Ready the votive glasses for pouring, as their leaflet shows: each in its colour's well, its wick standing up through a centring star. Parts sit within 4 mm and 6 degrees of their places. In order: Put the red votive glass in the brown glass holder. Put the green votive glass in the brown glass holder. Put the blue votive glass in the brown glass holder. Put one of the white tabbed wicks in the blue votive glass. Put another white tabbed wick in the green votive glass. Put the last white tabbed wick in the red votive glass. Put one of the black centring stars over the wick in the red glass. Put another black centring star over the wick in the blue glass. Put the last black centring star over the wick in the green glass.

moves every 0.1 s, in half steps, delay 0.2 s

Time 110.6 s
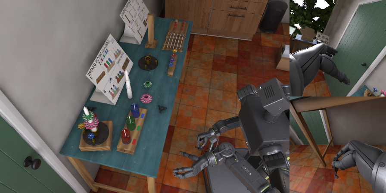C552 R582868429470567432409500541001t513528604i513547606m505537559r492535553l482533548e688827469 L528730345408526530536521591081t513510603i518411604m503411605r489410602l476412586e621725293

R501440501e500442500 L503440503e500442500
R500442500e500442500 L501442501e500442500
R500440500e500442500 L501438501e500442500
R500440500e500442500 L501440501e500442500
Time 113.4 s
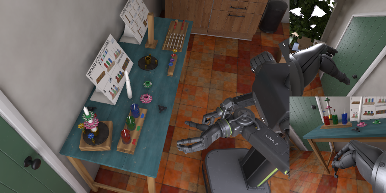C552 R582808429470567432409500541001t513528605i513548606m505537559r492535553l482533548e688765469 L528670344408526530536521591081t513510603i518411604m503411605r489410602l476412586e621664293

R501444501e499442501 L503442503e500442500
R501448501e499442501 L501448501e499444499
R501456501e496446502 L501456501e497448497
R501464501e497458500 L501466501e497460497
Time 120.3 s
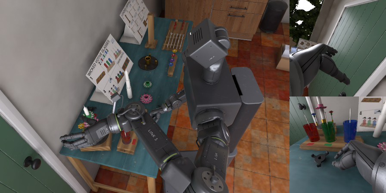C552 R501811441470570435407494536009t512524604i513554605m505537562r492534556l482533550e598747483 L440655342408526530536521591081t513510603i518411604m503411605r489410602l476412586e533649290

R505482491535470527500
R505482491535468527500
R505482491535470527500
R505482491535468527500
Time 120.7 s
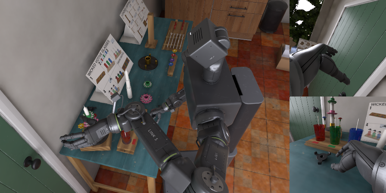C552 R502808440470577443405476519014t513520604i513558605m505537563r492534556l482533550e597745486 L440655342408526530536521591081t513510603i518411604m503411605r489410602l476412586e533649290

R505482491534470528500
R505482491534468528500
R507482493534468526500
R507482493534468526500
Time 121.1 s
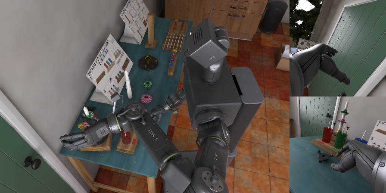C552 R502806438467582453408461497015t513520604i513558605m505537563r492534556l482533550e596744490 L440655342408526530536521591081t513510603i518411604m503411605r489410602l476412586e533649290

R507482493535470527500
R505484491535470527500
R505484491535470527500
R507486490535468527500
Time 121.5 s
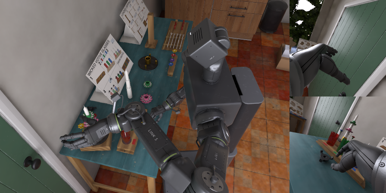C552 R503803437461585464418451471015t513520604i513558605m505537563r492534556l482533550e595743493 L440655342408526530536521591081t513510603i518411604m503411605r489410602l476412586e533649290

R508488488534468528500
R509492487532468527500
R511496485534468526500
R512498484535470527500
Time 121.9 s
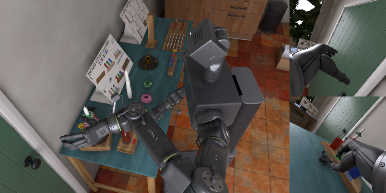C552 R504801436455585472430447452015t513520604i513558605m505537563r492534556l482533550e593742497 L440655342408526530536521591081t513510603i518411604m503411605r489410602l476412586e533649290

R512500484535470527500
R511500483535470527500
R511502483535468527500
R511506485535468527500
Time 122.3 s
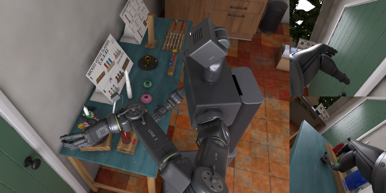C552 R505801434446582481449450430015t513520604i513558605m505537563r492534556l482533550e591741499 L440655342408526530536521591081t513510603i518411604m503411605r489410602l476412586e533649290

R509510487535468527500
R510512490534468526500
R510514490534468526500
R508514491535468527500
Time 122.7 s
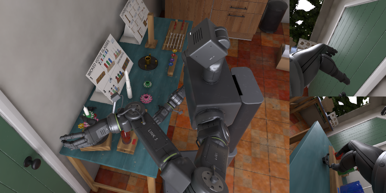C552 R506802432439578486466458416015t513520604i513558605m505537563r492534556l482533550e588742502 L440655342408526530536521591081t513510603i518411604m503411605r489410602l476412586e533649290

R508516491535470527500
R508516491535470527500
R508516491535470527500
R508514491535470527500
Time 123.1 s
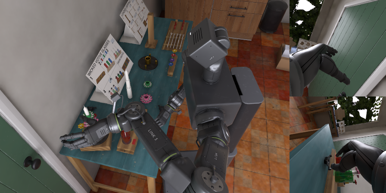C552 R507804430430571489487472405015t513520604i513558605m505537563r492534556l482533550e584742504 L440655342408526530536521591081t513510603i518411604m503411605r489410602l476412586e533649290

R508514491534470526500
R508514491531472523500
R507512495525476517500
R506508497518482513500
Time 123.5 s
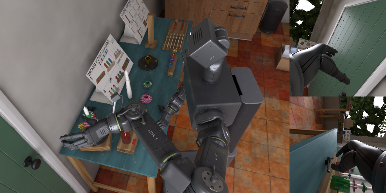C552 R507806428422561489507491401015t513520604i513558605m505537563r492534556l482533550e579742506 L440655342408526530536521591081t513510603i518411604m503411605r489410602l476412586e533649290

hold
hold
hold
hold
